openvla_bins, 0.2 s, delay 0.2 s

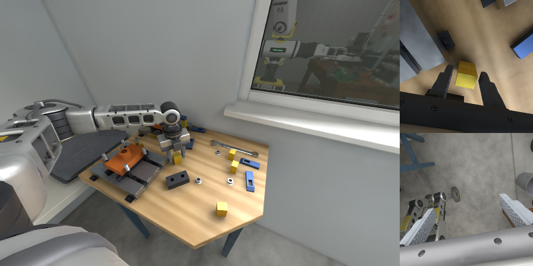R 477 235 107, 0 79 62, 87 31 -39, 110. L -96 101 559, 0 79 61, 90 -27 35, 46. Base. Camera 457, 0 -79 -61

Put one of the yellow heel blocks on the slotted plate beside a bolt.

128 128 128 128 128 128 255 128 128 128 130 128 128 1 128 128 128
